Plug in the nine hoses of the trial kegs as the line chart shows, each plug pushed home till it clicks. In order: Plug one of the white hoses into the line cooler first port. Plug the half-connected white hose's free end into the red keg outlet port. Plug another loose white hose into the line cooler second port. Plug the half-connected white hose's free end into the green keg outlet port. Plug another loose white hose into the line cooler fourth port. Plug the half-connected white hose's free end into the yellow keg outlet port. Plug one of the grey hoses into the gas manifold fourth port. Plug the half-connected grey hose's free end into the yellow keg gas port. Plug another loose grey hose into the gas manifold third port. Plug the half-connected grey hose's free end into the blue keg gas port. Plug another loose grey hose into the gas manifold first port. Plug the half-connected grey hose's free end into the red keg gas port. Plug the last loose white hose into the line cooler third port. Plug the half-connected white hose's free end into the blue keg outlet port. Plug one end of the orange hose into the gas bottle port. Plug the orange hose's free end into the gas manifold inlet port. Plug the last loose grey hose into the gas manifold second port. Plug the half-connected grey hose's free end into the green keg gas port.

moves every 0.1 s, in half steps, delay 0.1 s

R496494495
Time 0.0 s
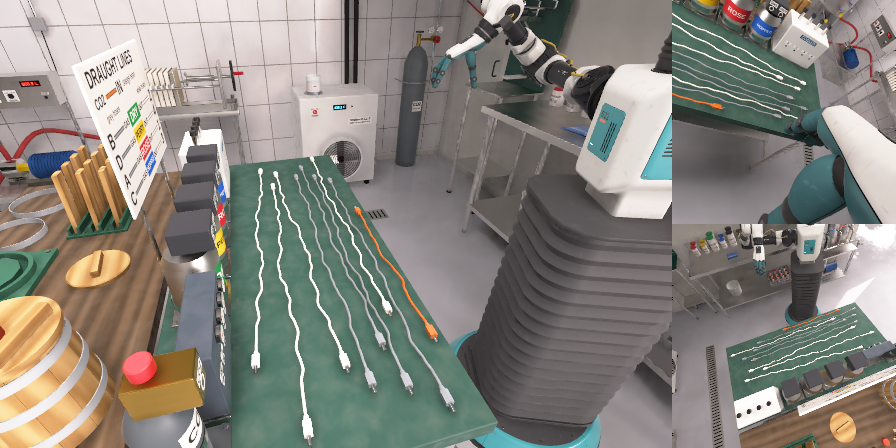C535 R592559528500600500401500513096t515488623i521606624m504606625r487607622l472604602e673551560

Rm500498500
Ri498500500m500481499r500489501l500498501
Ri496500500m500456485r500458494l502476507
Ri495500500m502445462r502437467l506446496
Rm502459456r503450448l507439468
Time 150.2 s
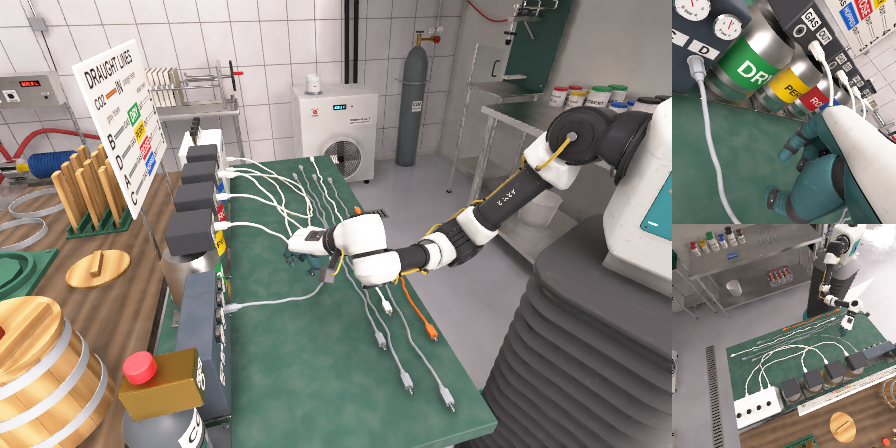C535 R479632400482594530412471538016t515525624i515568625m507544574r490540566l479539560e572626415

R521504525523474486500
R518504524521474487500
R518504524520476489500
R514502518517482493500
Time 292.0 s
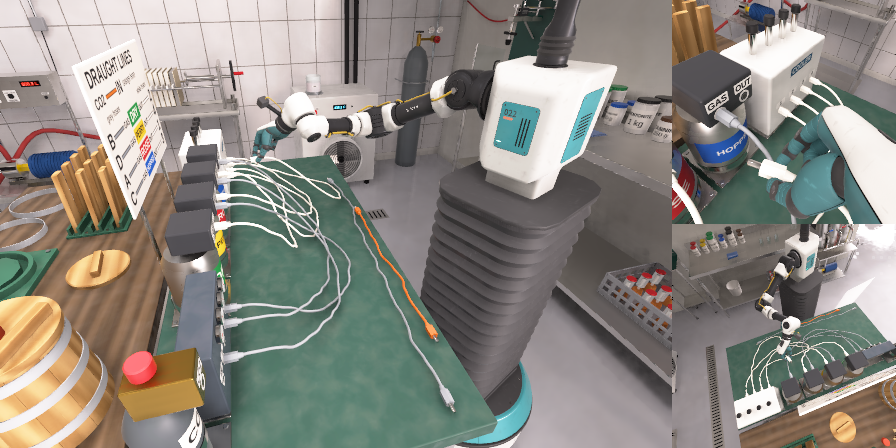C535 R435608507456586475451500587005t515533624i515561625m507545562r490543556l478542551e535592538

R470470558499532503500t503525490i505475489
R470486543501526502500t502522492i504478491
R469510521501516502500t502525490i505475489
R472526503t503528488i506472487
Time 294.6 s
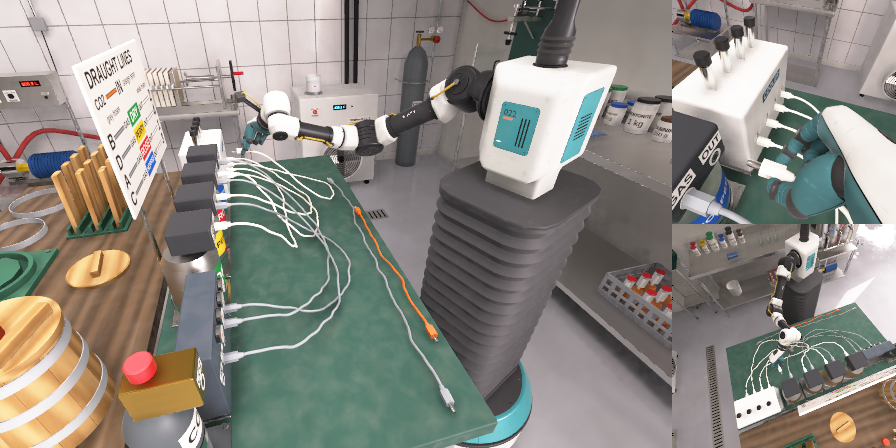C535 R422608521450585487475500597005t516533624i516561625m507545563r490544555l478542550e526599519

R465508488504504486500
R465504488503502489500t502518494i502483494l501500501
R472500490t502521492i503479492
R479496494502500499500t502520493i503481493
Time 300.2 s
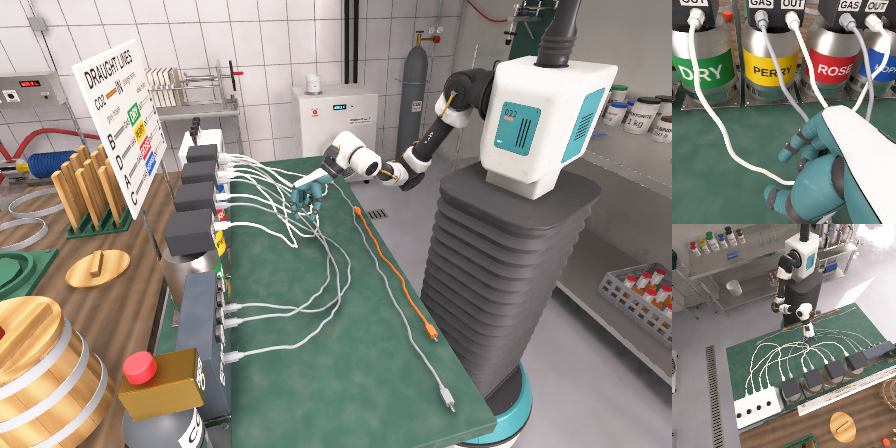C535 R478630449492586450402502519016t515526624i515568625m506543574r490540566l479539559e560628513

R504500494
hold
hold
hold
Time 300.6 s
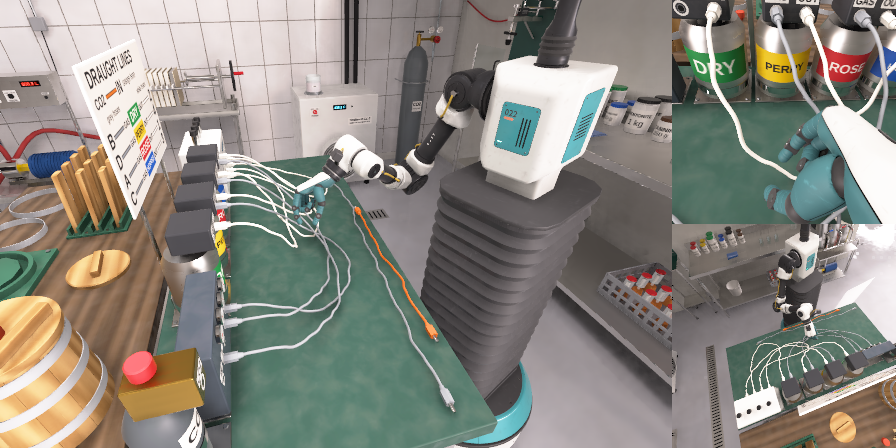C535 R479631447493586449401502516016t515526624i515568625m506543574r490540566l479539559e562629511

hold
R501498497
hold
hold
R501498497
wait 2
B499505500
B499514500
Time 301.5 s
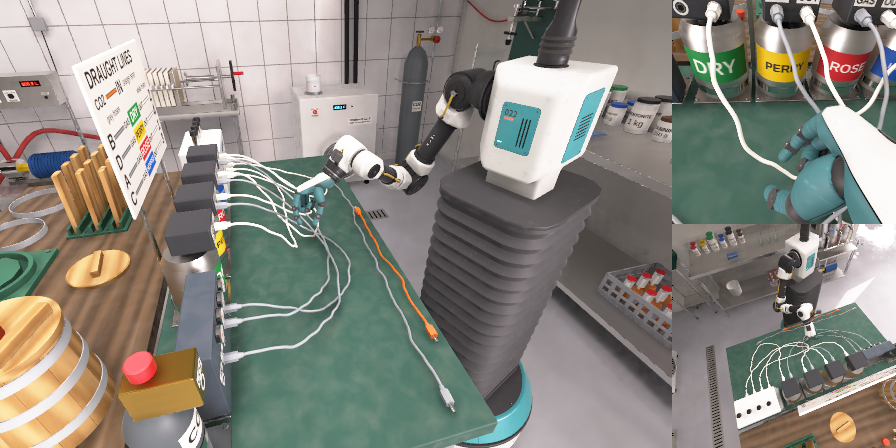C535 R479631447493586449401502516016t515526624i515568625m506543574r490540566l479539559e562630511

B498524500
B497534500
B495542500
B494550500
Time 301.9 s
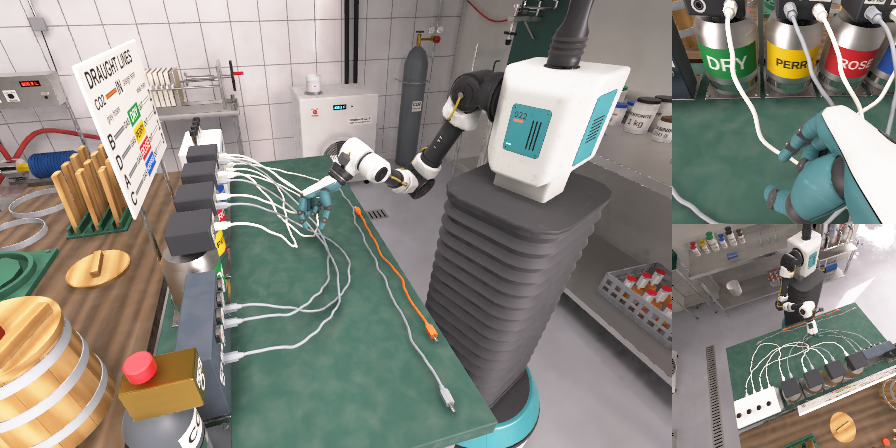C535 R485631440493586449401502516016t515526624i515568625m506543574r490540566l479539559e569630503

B494556500
B494560500
B494563500
B493565500
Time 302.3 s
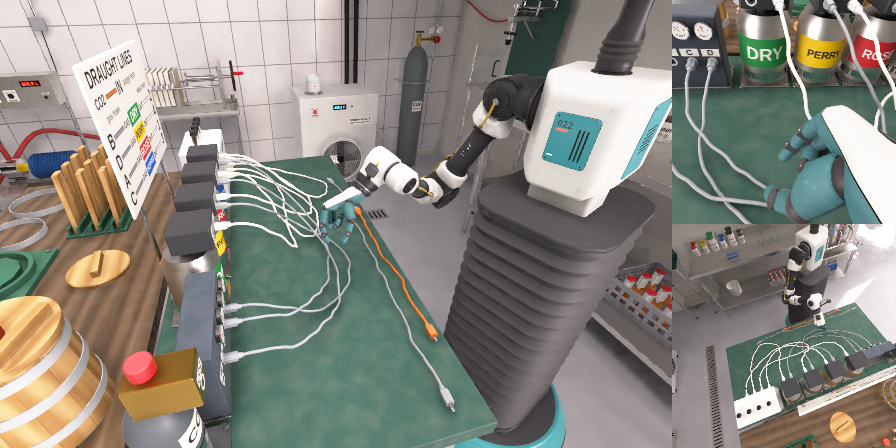C535 R501631423493586449401502516016t515526624i515568625m506543574r490540566l479539559e584630486

B493565500
B493562500
B494558500
B495553500
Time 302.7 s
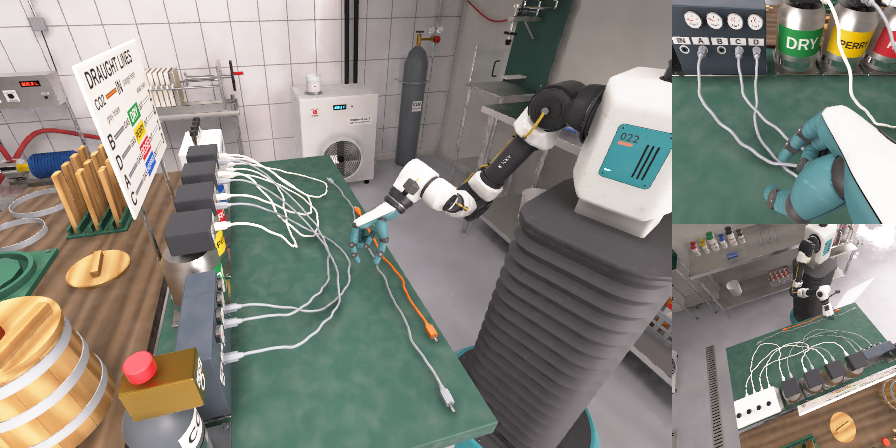C535 R519631403493586449401502516016t515526624i515568625m506543574r490540566l479539559e602630467

B495546500
B496538500
B497528500
B498519500
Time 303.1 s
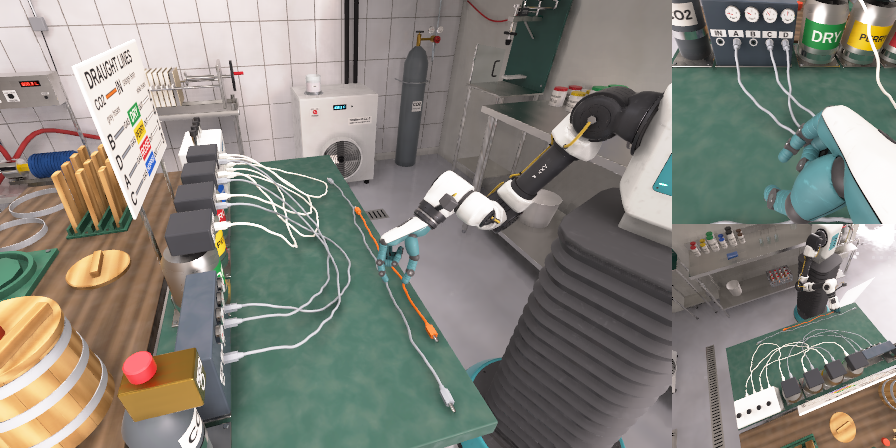C535 R532631388493586450401502516016t515526624i515568625m506543574r490540566l479539559e615629453

B499509500
hold
hold
hold
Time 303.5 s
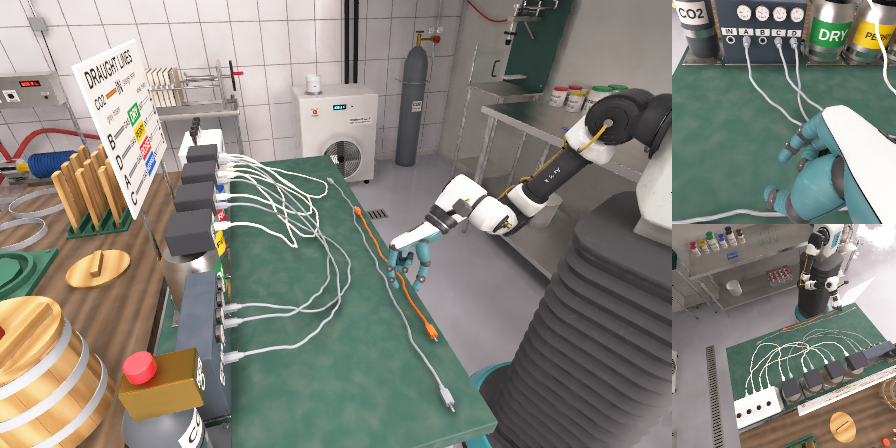C535 R536631384493586449401502516016t515526624i515568625m506543574r490540566l479539559e619629449

hold
hold
hold
hold
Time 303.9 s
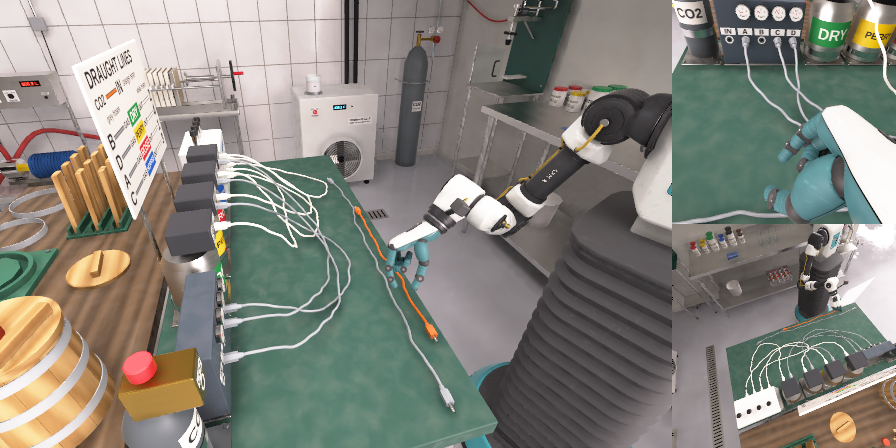C535 R536631384493586449401502516016t515526624i515568625m506543574r490540566l479539559e619630448

hold
R506502500500496500500
R513506500500490500500
R521512501498482501500
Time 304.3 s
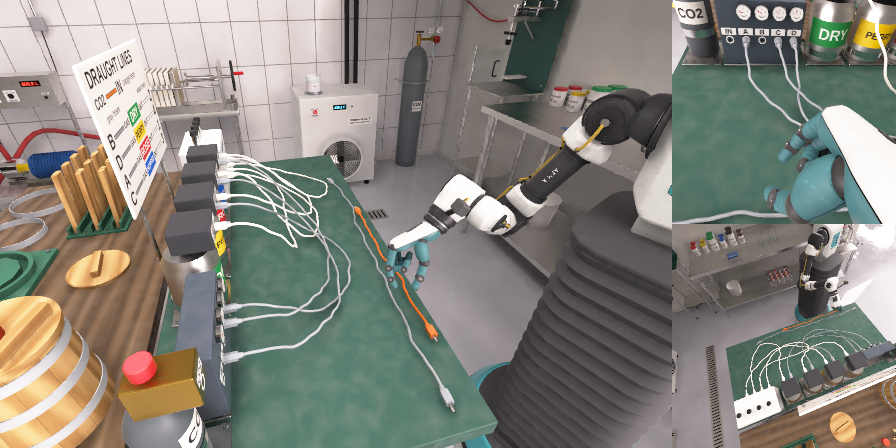C535 R536631384494586449401502515016t515526624i515568625m506543574r490540566l479539559e619629449

R530520503499476503500
R538526507499470503500
R540528506498466501500
R539526504498468501500
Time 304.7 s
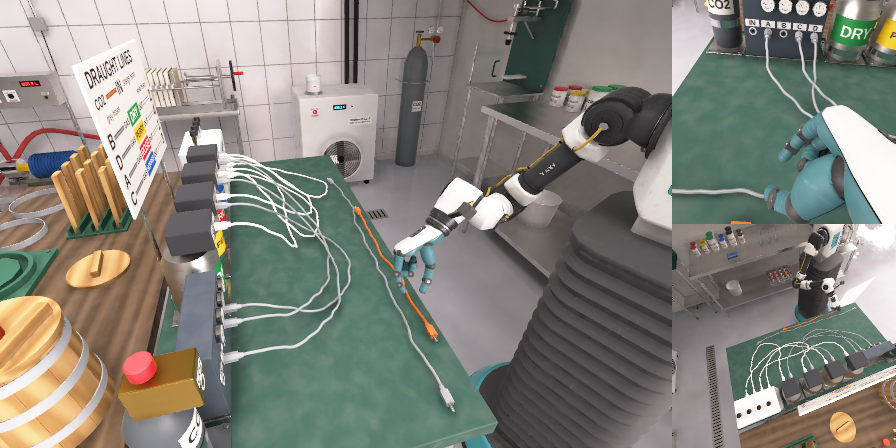C535 R542636385501586448400501499016t515526624i515568625m506543574r490540566l479539559e621624463

R535524503498472501500
R526518502498478501500
R517512501498486501500
hold
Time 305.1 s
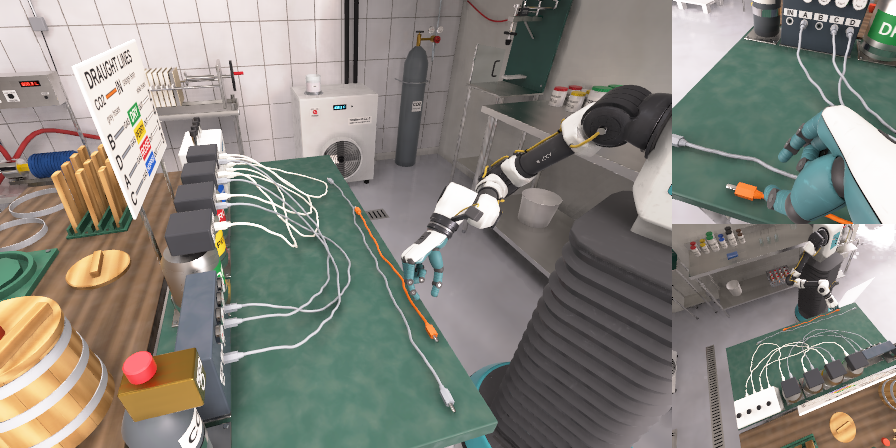C535 R549641387511585449402500479016t515526624i515568625m506543574r490540566l479539559e621615476

R503500497500498500500
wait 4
R499498498
hold
hold
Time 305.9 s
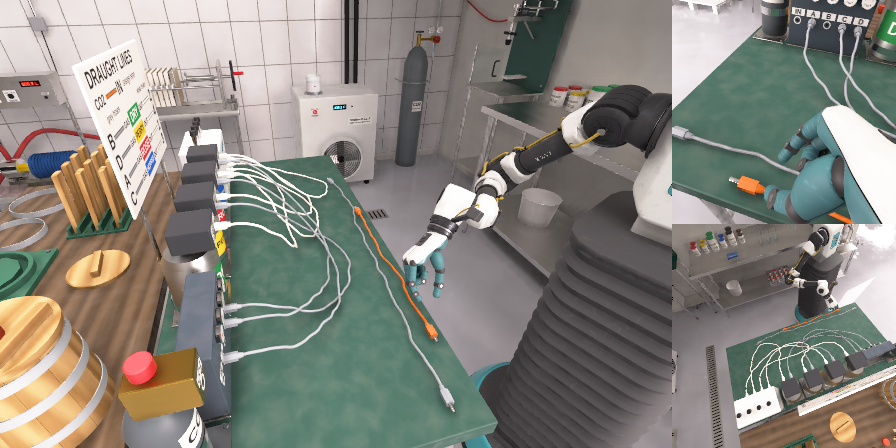C535 R550642387513585449403500476016t515526624i515568625m506543574r490540566l479539559e621614478

hold
R503508489
R504520480
R507536470
R508546466500498500500
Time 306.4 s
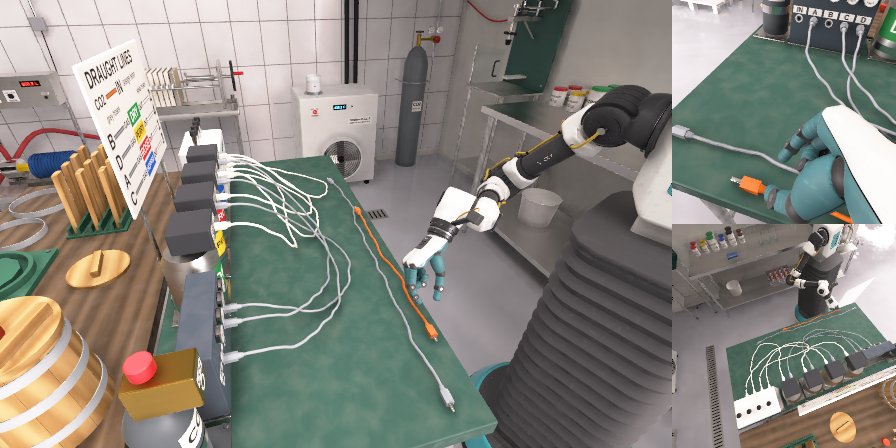C535 R550644385513585448403500476016t515526624i515568625m506543574r490540566l479539559e624619473

R509550468
R507546475
R505538484
R503530491
